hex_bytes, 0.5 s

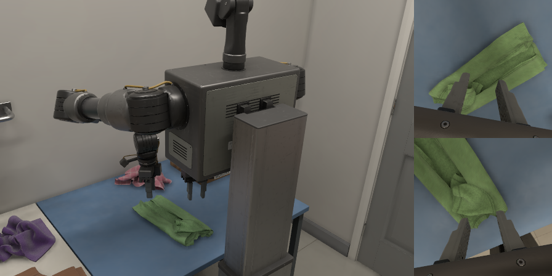R -8 808 1264, -3 100 -2, 92 3 39, 40. L -177 809 1285, 6 100 5, 8 -6 99, 40. Base. Camera 1755, 2 41 91, 100 -4 0

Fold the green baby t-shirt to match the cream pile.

81E8DF7CF82A7E8BEEA336C568E7C381C845540A2C800800800
